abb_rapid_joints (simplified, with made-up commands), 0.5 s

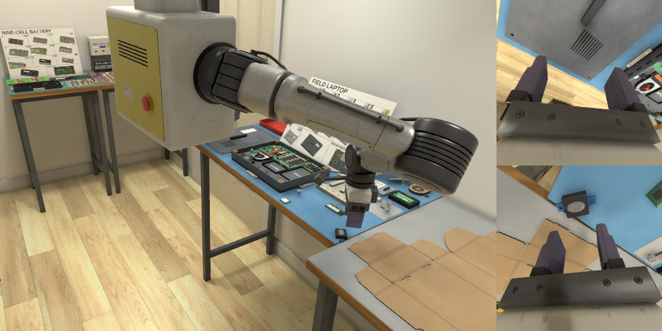R joints 66 74 -102 127 62 -67 -74, 331 -348 64, 0 0 -100, 73 68 0, 44. L joints 96 67 -121 113 82 -65 -112, 434 376 123, 0 -1 -100, 36 -93 0, 79. Torso joints 377. Base. Camera -433 -840 624, 57 70 -44, 79 -62 3
T_ROB_R: MoveAbsJ [66.2,74.4,-101.8,127.2,62.1,-67.3,-73.7], v10, fine, tool0;
T_ROB_R: g_MoveTo 44.4;
T_ROB_L: MoveAbsJ [95.9,67.1,-121.5,112.8,81.8,-65.0,-112.0], v10, fine, tool0;
T_ROB_L: g_MoveTo 79.1;
Set_torso [376.8];
Set_base [0.0,0.0,0.0];

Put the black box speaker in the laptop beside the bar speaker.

T_ROB_R: MoveAbsJ [65.5,73.1,-103.4,126.0,60.3,-65.8,-74.3], v30, fine, tool0;
T_ROB_L: MoveAbsJ [96.4,68.3,-121.3,110.8,83.0,-65.4,-113.7], v40, fine, tool0;
